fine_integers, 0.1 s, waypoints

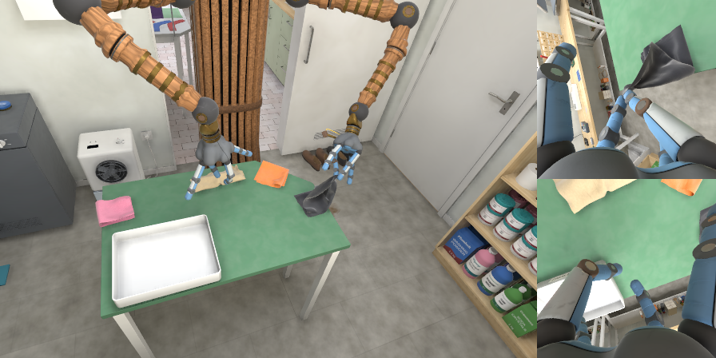R 618 -222 1060, 6 15 -99, 89 44 12, 29, tips 0 -24 179, 146 0 158, 0 24 179, -146 0 158. L 672 261 1006, 58 -49 -65, -81 -44 -39, 0, tips 0 6 182, 115 0 177, 0 -10 184, -115 0 177. Base. Camera 1398 -402 1860, -64 30 -70, 34 94 9
61771,-22192,106031,-16283,-26388,-2448,2853,0,-2403,17909,14558,0,15802,10,2410,17926,-14614,6,15750,67243,26101,100614,22807,-16182,12759,0,0,598,18185,11538,17,17734,14,-982,18368,-11509,-26,17701,0,0,0

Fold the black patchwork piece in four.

61771,-22126,106097,-16184,-26501,-2235,2857,0,-2406,17905,14582,0,15736,10,2422,17924,-14583,7,15756,67245,26267,100689,22787,-16186,12770,0,0,-1446,17035,11524,17,17754,15,2269,16469,-11516,-26,17694,17,22,4
